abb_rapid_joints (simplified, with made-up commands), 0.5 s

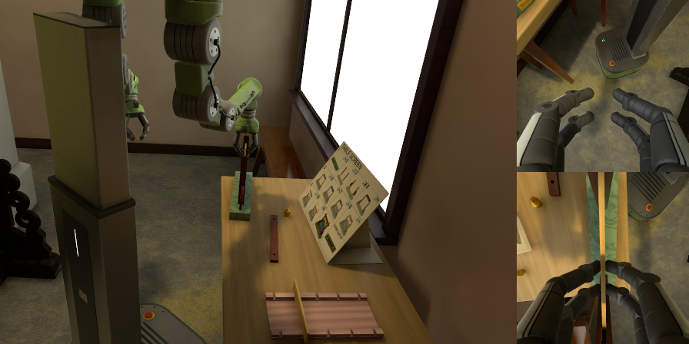R joints -23 10 41 48 137 123 30, 529 -6 195, -1 -2 -100, -65 76 -1, 0, tips 18 -7 146, 18 9 146, -18 8 146, -18 -7 146. L joints 51 16 35 33 130 149 49, 353 464 157, -17 -49 -85, -94 34 -1, 24, tips 19 20 146, 18 -20 147, -18 -20 146, -18 20 147. Torso joints 846. Base. Camera -624 -1000 842, 71 56 -43, 65 -75 8
T_ROB_R: MoveAbsJ [-23.4,9.6,40.8,48.2,136.5,123.2,30.1], v10, fine, tool0;
T_ROB_R: g_MoveTo 0.0;
T_ROB_R: Set_thumb [18.3,-7.1,146.3];
T_ROB_R: Set_index [18.4,8.6,146.2];
T_ROB_R: Set_middle [-18.4,8.3,146.0];
T_ROB_R: Set_ring [-18.4,-7.5,145.9];
T_ROB_L: MoveAbsJ [51.1,16.0,34.6,33.4,129.5,149.5,49.1], v10, fine, tool0;
T_ROB_L: g_MoveTo 23.6;
T_ROB_L: Set_thumb [18.7,19.9,146.4];
T_ROB_L: Set_index [18.4,-19.7,146.8];
T_ROB_L: Set_middle [-18.4,-19.6,146.4];
T_ROB_L: Set_ring [-18.4,19.6,146.5];
Set_torso [846.0];
Set_base [0.0,0.0,0.0];

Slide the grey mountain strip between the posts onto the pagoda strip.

T_ROB_R: MoveAbsJ [-23.5,9.9,39.3,48.4,137.8,121.1,31.5], v20, fine, tool0;
T_ROB_R: Set_thumb [18.3,9.9,137.7];
T_ROB_R: Set_index [18.4,-16.0,133.0];
T_ROB_R: Set_middle [-18.4,-15.2,133.5];
T_ROB_R: Set_ring [-18.4,16.5,131.9];
T_ROB_L: g_MoveTo 23.7;
T_ROB_L: Set_thumb [19.0,19.3,146.8];
T_ROB_L: Set_index [18.4,-19.8,146.7];
T_ROB_L: Set_middle [-18.4,-19.3,146.2];
T_ROB_L: Set_ring [-18.4,19.9,146.6];
Set_base [0.1,0.1,0.0];
